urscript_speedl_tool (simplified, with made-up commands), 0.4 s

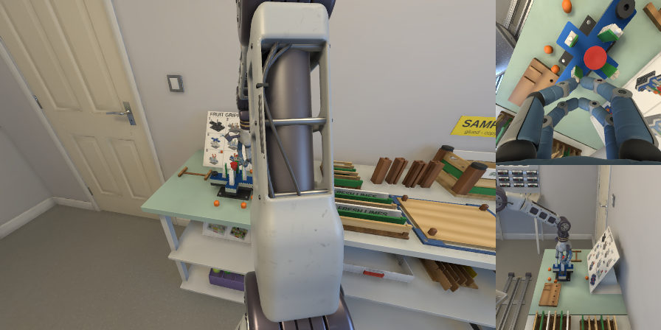R 1 363 623, 0 100 1, -45 -1 89, 2, tips 17 -8 145, 18 11 145, -18 5 143, -18 -6 143. Base. Head -52 31. Camera 511, 0 51 86, 100 0 0

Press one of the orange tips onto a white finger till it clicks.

speedl(in_tool([0.001, -0.001, -0.011, 0.00, 0.00, 0.00]), a=5)
rq_move(254)
set_thumb([0.000, -0.010, 0.005])
set_index([0.000, 0.011, 0.006])
set_middle([0.000, 0.011, 0.006])
set_ring([0.000, -0.011, 0.006])
set_base([0.000, 0.000, 0.000])
set_head([0.00, 0.00])
